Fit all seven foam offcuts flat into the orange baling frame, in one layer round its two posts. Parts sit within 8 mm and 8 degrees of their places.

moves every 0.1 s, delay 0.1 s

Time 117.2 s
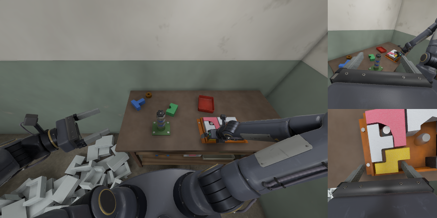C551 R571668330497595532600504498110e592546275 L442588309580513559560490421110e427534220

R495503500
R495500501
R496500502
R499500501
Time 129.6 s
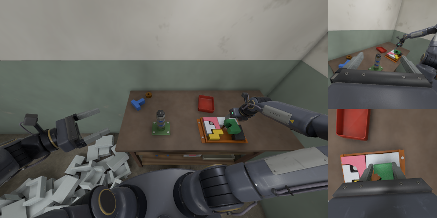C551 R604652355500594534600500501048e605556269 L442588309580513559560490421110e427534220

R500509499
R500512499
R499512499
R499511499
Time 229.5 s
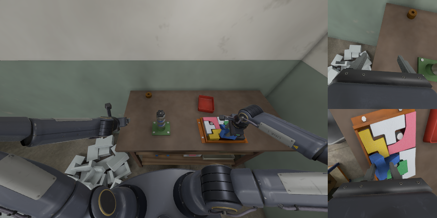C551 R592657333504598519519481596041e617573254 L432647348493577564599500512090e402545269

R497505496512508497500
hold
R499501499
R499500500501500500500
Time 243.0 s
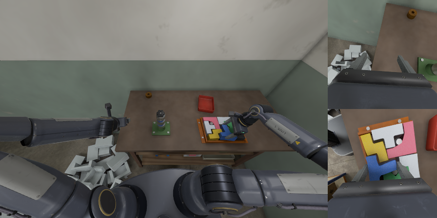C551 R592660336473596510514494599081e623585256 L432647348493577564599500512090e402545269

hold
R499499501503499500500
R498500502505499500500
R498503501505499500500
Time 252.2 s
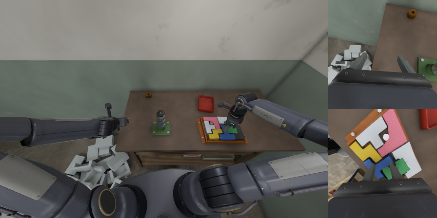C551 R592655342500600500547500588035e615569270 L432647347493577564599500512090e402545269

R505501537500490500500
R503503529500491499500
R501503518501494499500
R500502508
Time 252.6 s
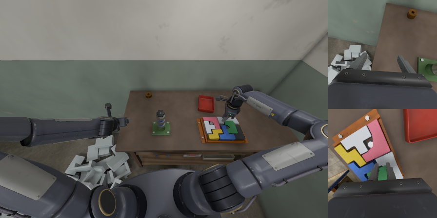C551 R593656356500600499535501594021e616577283 L432647347493577564599500512090e402545269

R500500502
hold
hold
R502499499500508500540e502503499
R504500498500515500540
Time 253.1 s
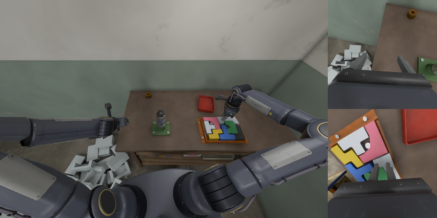C551 R594656357500600500534500594021e616578285 L432647347493577564599500512090e402545269

R505500498500519500540
R505500498500519500540
R505500498500519500540
R505500497500519500540
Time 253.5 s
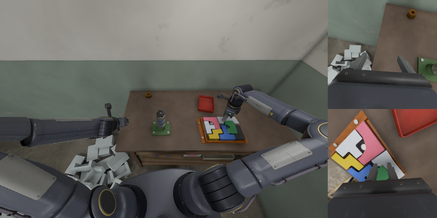C551 R596656357500600500556500583035e616577284 L432647347493577564599500512090e402545269

R505499497500519500538
R505499498500518500500
R505500498500518500500
R505500498501519500500
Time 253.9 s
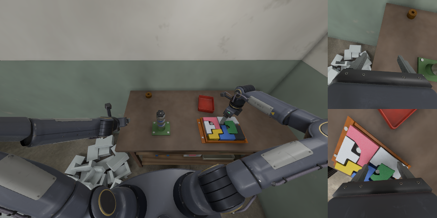C551 R598657356500600499576500565087e615576283 L432647347493577564599500512090e402545269

R505499497501519500500
R505499497500518500500
R505500498500518500500
R505500499500519500500
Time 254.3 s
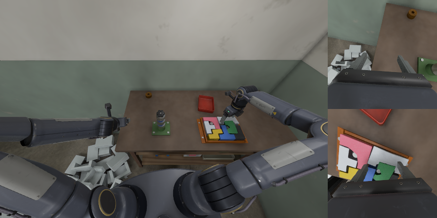C551 R600657356500600500590500543087e614574283 L432647347493577564599500512090e402545269

R505500498500519500500e500500499
R505499498500519500500
R505499497500518500500
R505500498500517500500
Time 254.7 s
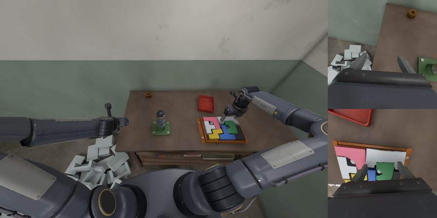C551 R602657355500600500599500516087e614573282 L432647347493577564599500512090e402545269

R503505498500511500500
R500509499
R499511498
R499511497
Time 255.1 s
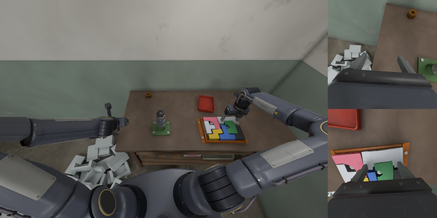C551 R604659355500600500600500500087e614573282 L432647347493577564599500512090e402545269

R500510497
R500509496
R500506496
R499504496
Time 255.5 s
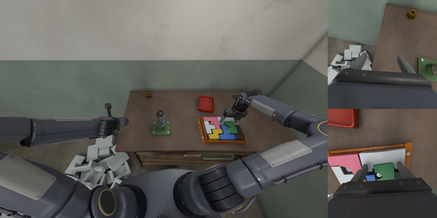C551 R604663354500600500600500500087e615574283 L432647347493577564599500512090e402545269

hold
R500502498
R500502498
hold
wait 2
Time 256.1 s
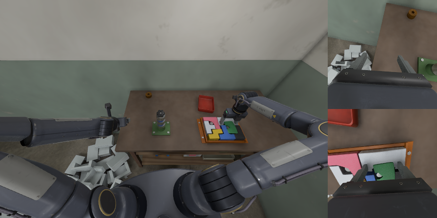C551 R604664354500600500600500500087e615574282 L432647347493577564599500512090e402545269

R501500498500500500500
R501499498
R501495498
R500491498
R500486499
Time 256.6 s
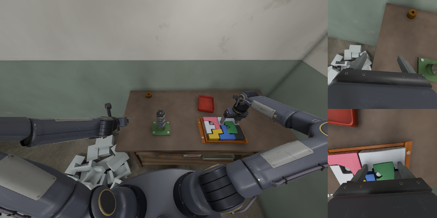C551 R604663353500600500600500500087e615574282 L432647347493577564599500512090e402545269

R500483499
R500485499
R500490499
hold
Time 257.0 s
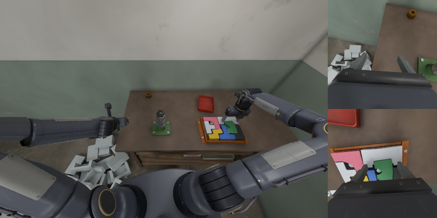C551 R604657353500600500600500500087e613571281 L432647347493577564599500512090e402545269

hold
R499499499
R499499499500500500460
R500499498500500500460
R500499498500500500460
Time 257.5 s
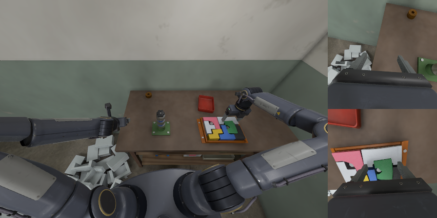C551 R604657353500600500600500500085e613570280 L432647347493577564599500512090e402545269

R500499499501500500460
R499499499501500500470
hold
hold
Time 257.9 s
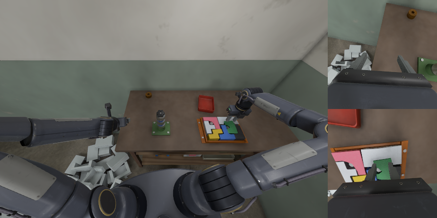C551 R605657353500600500600500500033e613570280 L432647347493577564599500512090e402545269

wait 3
R500500499
hold
R499501499
R499501499
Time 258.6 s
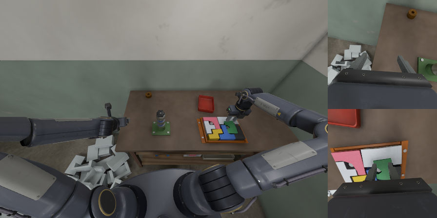C551 R605657353500600500600500500033e613570280 L432647347493577564599500512090e402545269

R499501499
hold
hold
hold
R500505500
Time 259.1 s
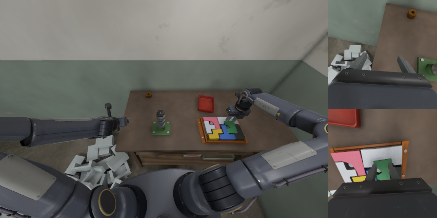C551 R604658353500600500600500500033e613571280 L432647347493577564599500512090e402545269

R499510500499499499500
R499512500
R499511500500500500500
R500510500e505510502
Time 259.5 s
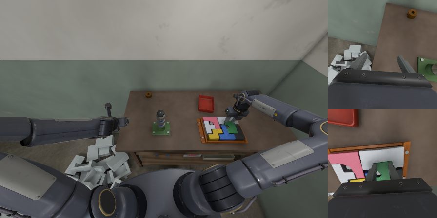C551 R604662353500600499600500501033e614573282 L432647347493577564599500512090e402545269

R500509500500500500490
R500507500500500500490
R500505499500500500490
R500504498500500500490
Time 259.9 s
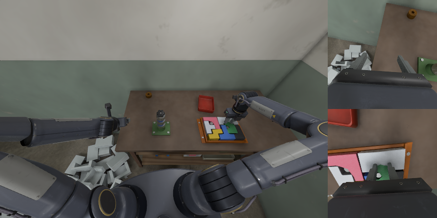C551 R605665354500600500600500501025e615575283 L433647347493577564599500512090e402545269

hold
R500502497
R500501497500500500507
hold
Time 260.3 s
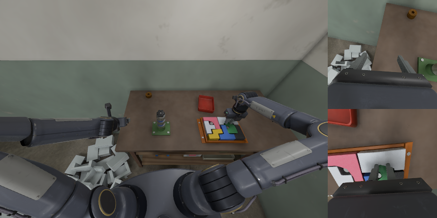C551 R605665354500600500600500501021e615575283 L432647347493577564599500512090e402545269

R500501498
R500500498
R500498498
R500496498
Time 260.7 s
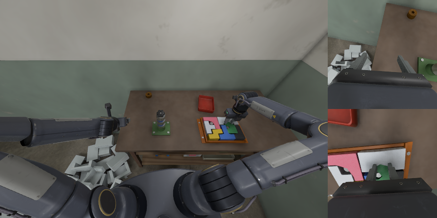C551 R605664354500600500600500501031e615575282 L432647347493577564599500512090e402545269

R500494499
R500491499
R499487498
R498485497
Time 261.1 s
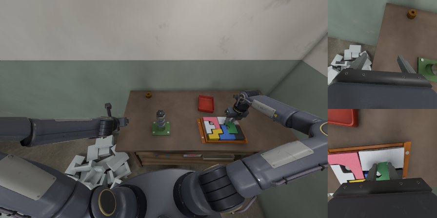C551 R604662353500600500600500501031e614574282 L432647347493577564599500512090e402545269

R495485495500500500476
R488488489
R482491481
R478496477
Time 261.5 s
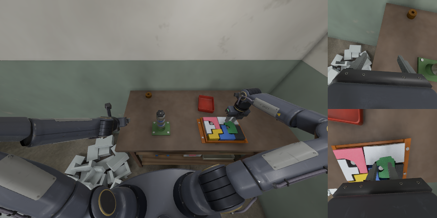C551 R601657350500600500600500501029e613569279 L432647347493577564599500512090e402545269

R479500478
R485503485
R491504491
R496503496
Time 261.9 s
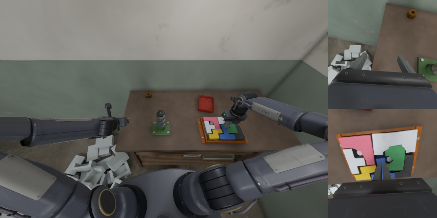C551 R594657343500600500600500501004e610564275 L432647347493577564599500512090e402545269

R499501498
hold
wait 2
R500504497
R499509496501501500500
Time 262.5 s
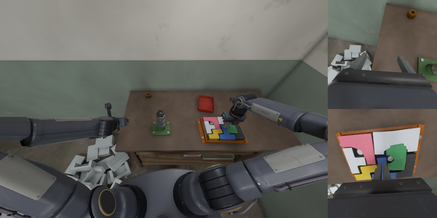C551 R594658343500600500600500501004e610564275 L432647347493577564599500512090e402545269

R499512496
R499511498e506509502
R499509500
R499508500
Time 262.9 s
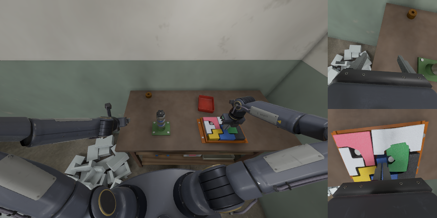C551 R594662342500600500600500500004e611566275 L432647347493577564599500512090e402545269

R498505500
R497504500
R498503501
R499501501
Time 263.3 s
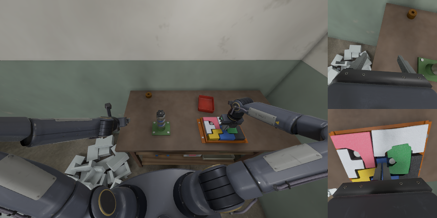C551 R593664342500600501600500500004e612567276 L432647347493577564599500512090e402545269

R499499500
R499497499
R500495498
R500493498
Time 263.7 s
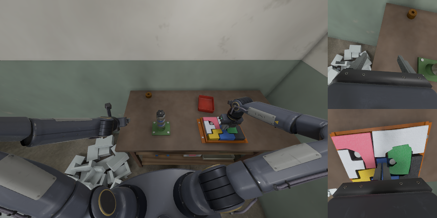C551 R593664343500600500600500500004e612567277 L432647348493577564599500512090e402545269

R499490499
R499487500500499500500
R500482501500498500500
R501477503501496500500
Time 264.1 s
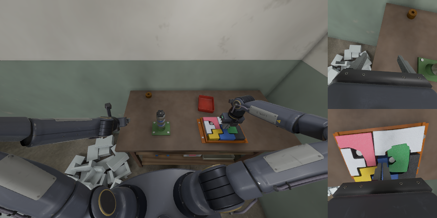C551 R593660342500600500600500500004e611565275 L432647347493577564599500512090e402545269

R503471508503494500500
R504468514506491501500
R506469519508488501500
R508473521509487501500
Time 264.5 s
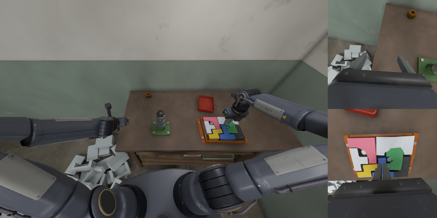C551 R594649346499600504600500509004e608561272 L432647347493577564599500512090e402545269

R508480519508488501500
R507487516507490502500
R504493509e507509499
R501497503502498500500
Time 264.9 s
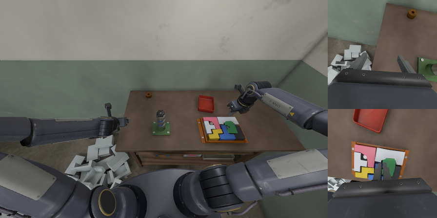C551 R597641355496599516597500526004e610562270 L432647347493577564599500512090e402545269

hold
hold
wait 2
R500500498
hold
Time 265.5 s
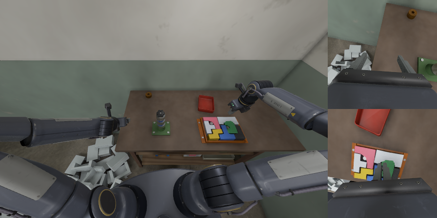C551 R598640356495598517596500528004e611563270 L432647347493577564599500512090e402545269

hold
hold
R510499494503494503540
R520498490507488505540
R527498488509485506540
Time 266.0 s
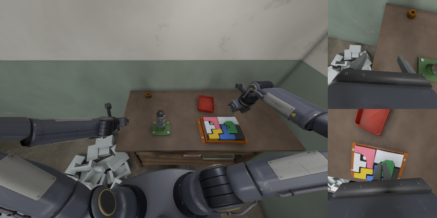C551 R599640355493598518595501531004e612564268 L433647347493577564599500512090e403545269

R526498490508485506540
R525498490508484506540
R525498489508484506540
R525498488508485506540
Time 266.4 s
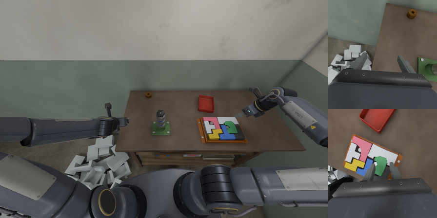C551 R610640351480594527586504551048e618574257 L432647347493577564599500512090e402545269

R525499489508485505528
R525499489509484505500
R524498489509484506500
R525498489508485506500
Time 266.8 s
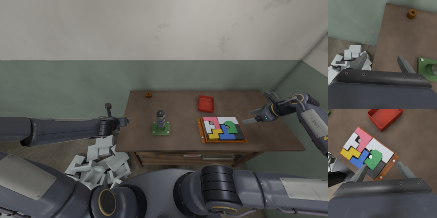C551 R621639347465588532572503569090e623586252 L432647348493577564599500512090e402545269

R523498490507486505500
R514499493505491503500
hold
hold
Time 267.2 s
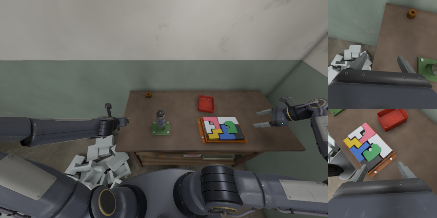C551 R630639343453582533558501582090e625596252 L432647347493577564599500512090e402545269

hold
R500499499500500500500
hold
hold
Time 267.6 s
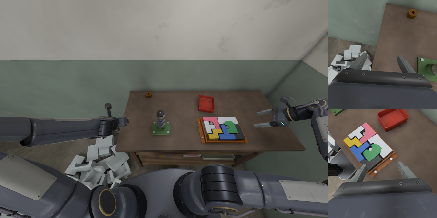C551 R630639343453582533557500582090e625596252 L432647348493577564599500512090e402545269

hold
hold
hold
hold
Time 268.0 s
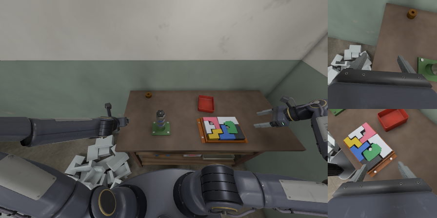C551 R630639343453582533557500582090e625596252 L432647348493577564599500512090e402545269

hold
hold
hold
hold
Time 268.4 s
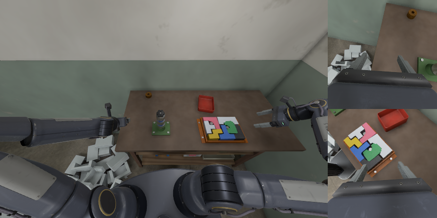C551 R630639343453582533557500582090e625596252 L432647348493577564599500512090e402545269

done
